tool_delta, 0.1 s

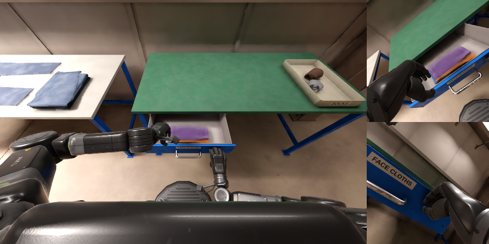R 158 666 253, 0 64 77, -1 -77 64, 6, tips 15 36 124, 21 57 125, 4 57 125, -13 58 122, -28 60 110. L -79 533 270, 12 99 -2, -12 0 -99, 32, tips 15 -23 124, 21 -70 125, 4 -70 125, -13 -71 122, -27 -73 109. Base. Head 0 54. Camera 1415, 0 82 57, 100 0 0

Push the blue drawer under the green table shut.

R500508508500500500502t500500500i500500500m500506502r500501500l500500500 L500500500500500500499t500500500i500500500l500500500 B500500500
